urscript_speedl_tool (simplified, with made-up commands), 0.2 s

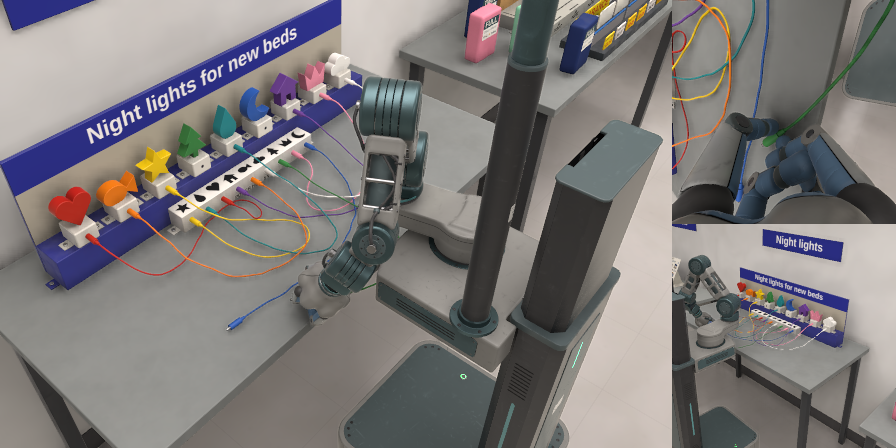R -62 1051 914, -33 84 42, 11 48 -87, 2, tips 0 -23 158, -16 0 128, 0 -1 145, 22 0 96. Base. Camera 1056, 0 67 74, 100 0 0

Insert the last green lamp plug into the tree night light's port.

speedl(in_tool([0.000, 0.000, 0.000, 0.00, 0.00, 0.00]), a=5)
rq_move(255)
set_thumb([0.000, -0.010, 0.000])
set_index([0.000, 0.000, 0.000])
set_middle([0.000, 0.000, 0.000])
set_ring([0.000, 0.000, 0.000])
set_base([0.000, 0.000, 0.00])
